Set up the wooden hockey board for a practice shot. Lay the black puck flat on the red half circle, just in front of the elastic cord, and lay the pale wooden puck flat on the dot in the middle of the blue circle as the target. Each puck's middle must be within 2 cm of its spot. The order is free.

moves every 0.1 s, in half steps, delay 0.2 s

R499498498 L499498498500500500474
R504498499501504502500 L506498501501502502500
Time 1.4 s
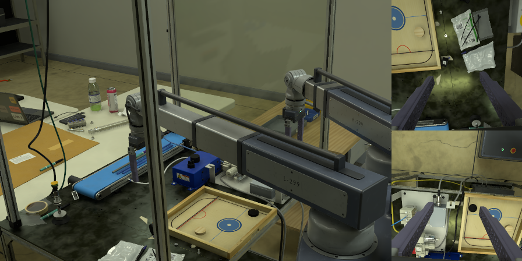C523 R579688660500600500440500420080e588625635 L452688619500600500440500420080e468625599

R514498502504508502500 L515498504505504504500
R525498507508516504500 L527496507509508506500
R534496510512524506500 L539496509511512509500
R540496511515528507500 L545494514514516512500
R543494511514528505500 L548492515514516512500
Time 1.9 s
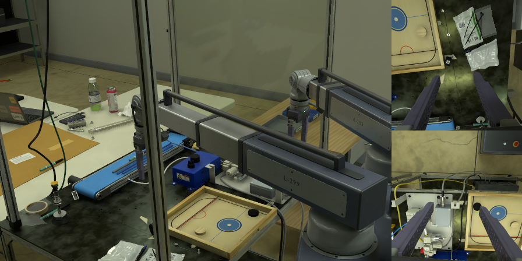C523 R583688661498600504433502426080e591625634 L456688620497600505437501423054e472625598

R543494511514528505500 L548492515515516511500
R543494511515530507500 L548492515515516511500
R543492511515530507500 L548490515515516511500
R543490511515530507500 L548488515515516511500
R541490512515528507500 L546486516515514511500
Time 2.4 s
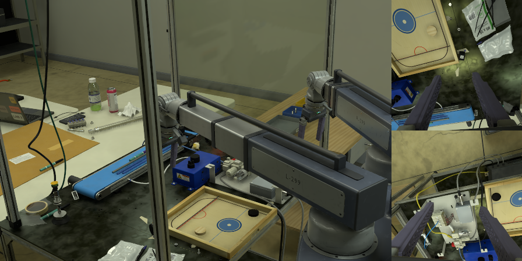C523 R595687664495598518415505447080e602625629 L469686625487597519425503434054e489625592

R541488512515528507500 L547484518515516511500
R543488511513530508500 L546484516514516512500
R543488511513530508500 L547482513514516512500
R541486512514528505500 L547482513515516511500
R540486511514528505500 L545480514515514511500
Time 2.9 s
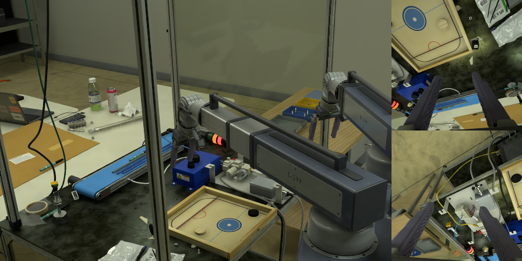C523 R607685668495595532404504473080e611625623 L482683630480592534416502446054e505625587

R534488510511524505500 L538482512513512508500
R526490508510518503500 L529486509510510507500
R516492505507512503500 L519490506506506505500
R510494503504508502500 L511494505504504502500
R506496501 L506496501
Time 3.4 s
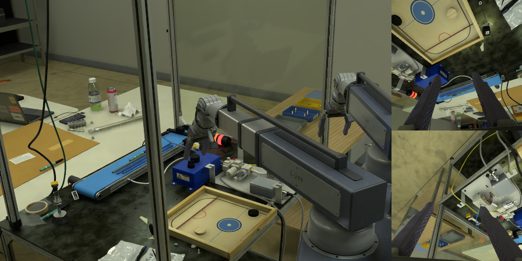C523 R616682671498590543400501495080e617625619 L493679633477585547410500456054e517625581

R500498500500502500500
hold
R499498498
hold
hold
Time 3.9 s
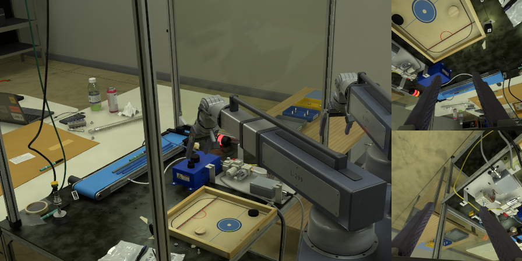C523 R617682672499590543400500498080e618625619 L494679633477585548410500457054e519625580

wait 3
L498498497
R499502498 L498502497
R499510498e500514500 L499510498e502514499
R499520498e500524500 L500520500e502524499
R499530498e500532500 L499530498e502532499
R500538500e500540500 L499538498e500540500
R500544500e500542503 L499544498e500542503
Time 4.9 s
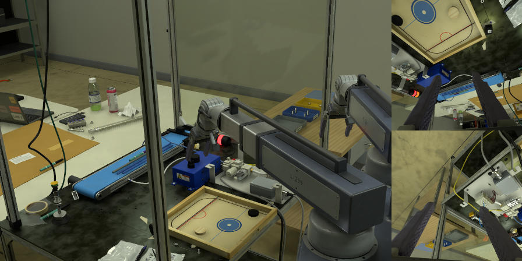C523 R617684672499590543400500498080e618628619 L494681633477585548410500457054e519628580

R499550498e499544506 L499550498e499544506
R499554498e499544508 L499554498501500502500e496544508
R499552498e499542506 L499554498e497542507
R499550498e498544501 L500550500e500544503
R499552498e498544501 L499552498e498544501
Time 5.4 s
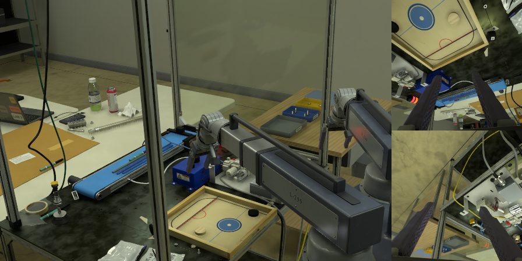C523 R617697672499591542400500498080e618640620 L494693633478585547410500457054e518640581

R499552498e500544503 L499552498e498544501
R499550498e500544500 L499550498e498544501
R499550498e500544500 L499550498e498544501
R500550500e500544503 L499550498e498544501
R500550500e500544503 L499550498e498544501
